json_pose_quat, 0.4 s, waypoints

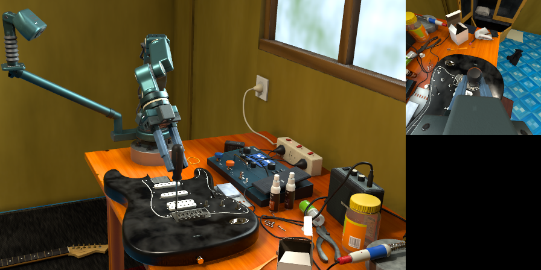R 455 -95 893, 64 11 -76, 17 -99 0, 26. Camera 1474 -485 1359, -86 38 -34, 40 92 3
{"arm": {"position": [0.455, -0.095, 0.893], "rotation": [0.030, -0.935, -0.081, -0.344], "gripper": 0.026}}

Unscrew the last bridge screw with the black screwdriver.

{"arm": {"position": [0.455, -0.095, 0.894], "rotation": [-0.031, -0.933, 0.084, -0.348], "gripper": 0.000}}
